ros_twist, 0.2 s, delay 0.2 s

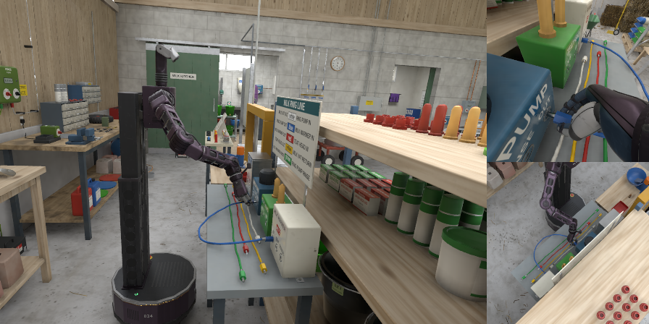R 514 -392 910, 51 19 -84, -6 -96 -26, 14, tips 12 26 104, 20 51 105, 5 53 106, -9 36 47, -18 35 43. Base. Camera 296 -1679 1431, 13 96 -24, 99 -12 6

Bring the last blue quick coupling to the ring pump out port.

twist: {linear: {x: 0.030, y: 0.005, z: 0.001}, angular: {x: -0.02, y: 0.04, z: -0.14}}
gripper: {position: 0.000}
thumb: {thumb_x: 0.004, thumb_y: 0.009, thumb_z: -0.007}
index: {index_x: 0.000, index_y: 0.000, index_z: 0.000}
middle: {middle_x: 0.001, middle_y: -0.005, middle_z: -0.005}
ring: {ring_x: 0.000, ring_y: 0.000, ring_z: 0.000}
little: {little_x: 0.000, little_y: 0.000, little_z: 0.000}
cmd_vel: {linear: {x: 0.000, y: 0.000}, angular: {z: 0.00}}
